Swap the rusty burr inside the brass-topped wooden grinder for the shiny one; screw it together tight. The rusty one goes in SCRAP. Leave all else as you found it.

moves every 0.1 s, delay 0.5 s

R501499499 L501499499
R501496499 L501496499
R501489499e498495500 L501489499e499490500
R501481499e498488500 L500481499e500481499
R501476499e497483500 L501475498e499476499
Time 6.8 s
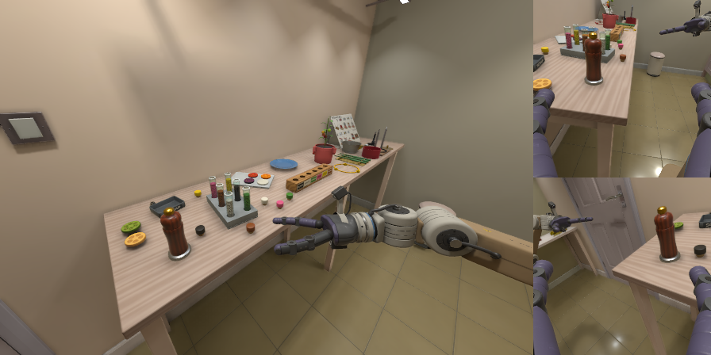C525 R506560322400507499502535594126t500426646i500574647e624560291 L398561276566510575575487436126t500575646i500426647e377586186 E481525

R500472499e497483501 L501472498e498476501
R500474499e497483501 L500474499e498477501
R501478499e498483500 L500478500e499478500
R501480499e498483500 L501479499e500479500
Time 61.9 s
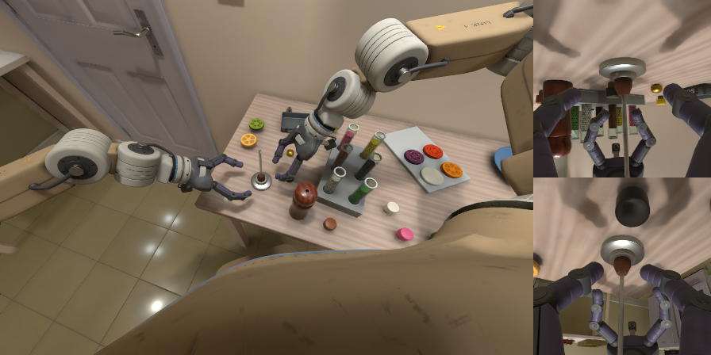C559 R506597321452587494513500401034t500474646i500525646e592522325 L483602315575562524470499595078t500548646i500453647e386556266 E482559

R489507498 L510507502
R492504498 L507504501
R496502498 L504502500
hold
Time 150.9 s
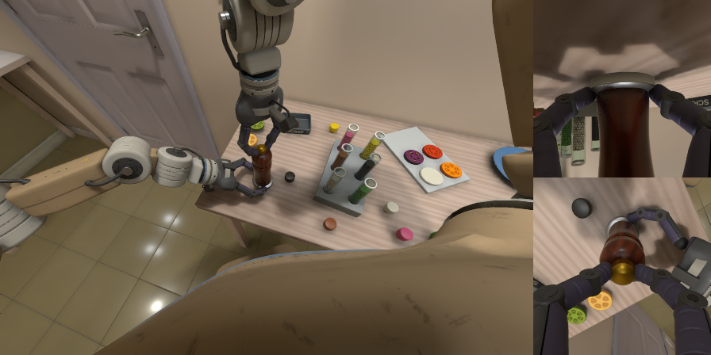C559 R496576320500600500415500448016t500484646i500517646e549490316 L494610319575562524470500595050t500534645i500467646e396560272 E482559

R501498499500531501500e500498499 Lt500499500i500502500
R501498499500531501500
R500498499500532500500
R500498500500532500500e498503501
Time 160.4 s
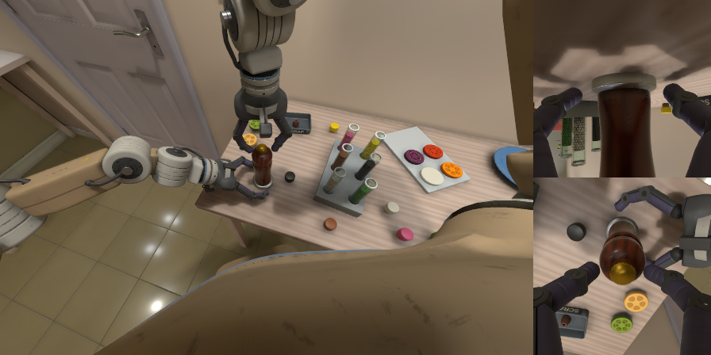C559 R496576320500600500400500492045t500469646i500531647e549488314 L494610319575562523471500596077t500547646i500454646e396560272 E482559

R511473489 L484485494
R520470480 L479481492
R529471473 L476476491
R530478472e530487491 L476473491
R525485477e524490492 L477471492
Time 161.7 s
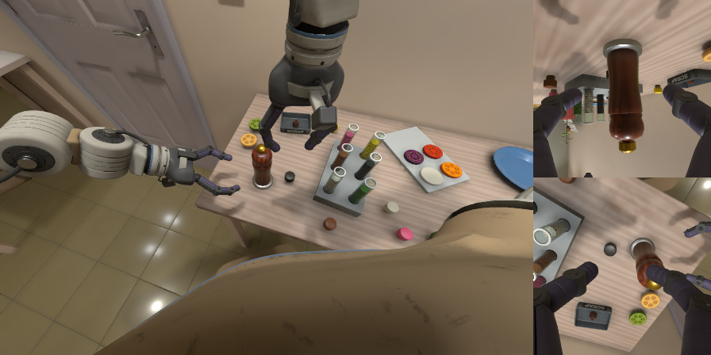C559 R511558307499600500400499492045t500469646i500530647e567478308 L476591313575562524470499595077t500547646i500453646e380548263 E482559

hold
hold
hold
L501499500
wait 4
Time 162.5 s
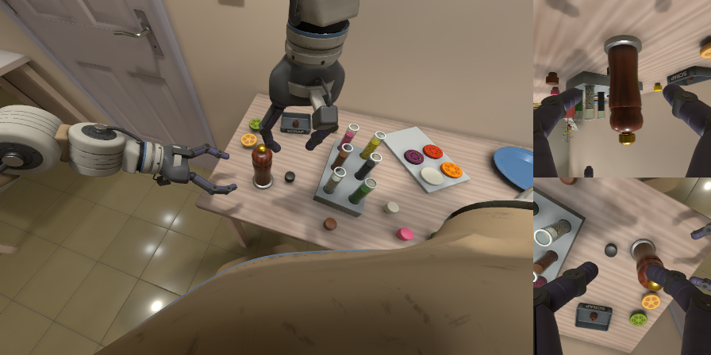C559 R511558307500600500400500492045t500469646i500530647e567478308 L475589313575562523471500596077t500547646i500453646e379547263 E482559

hold
hold
hold
hold
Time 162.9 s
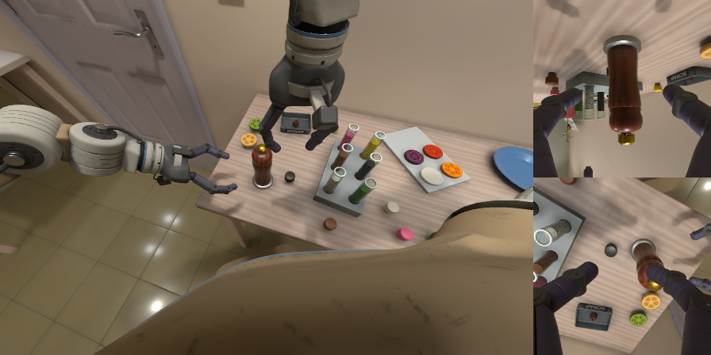C559 R511558307500600500400500492045t500469646i500530647e567478308 L475589313575562523471500596077t500547646i500453646e379547263 E482559

hold
hold
hold
hold
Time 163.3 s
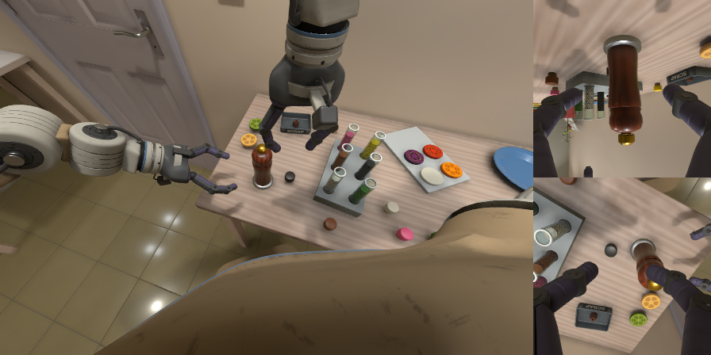C559 R511558307500600500400500492045t500469646i500530647e567478308 L475589313575562523471500596077t500547646i500453646e379547263 E482559

hold
hold
hold
hold
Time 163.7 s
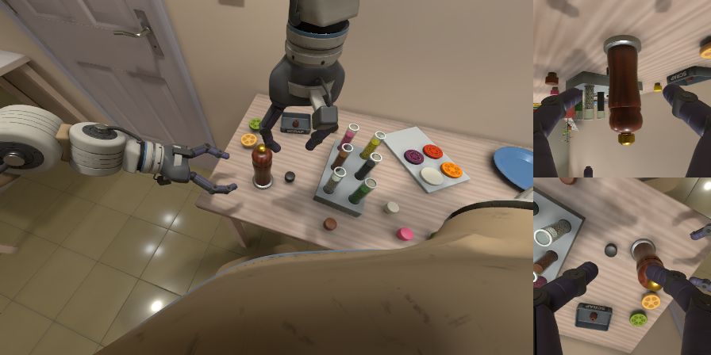C559 R511558307500600500400500492045t500469646i500530647e567478308 L475589313575562523471500596077t500547646i500453646e379547263 E482559

done
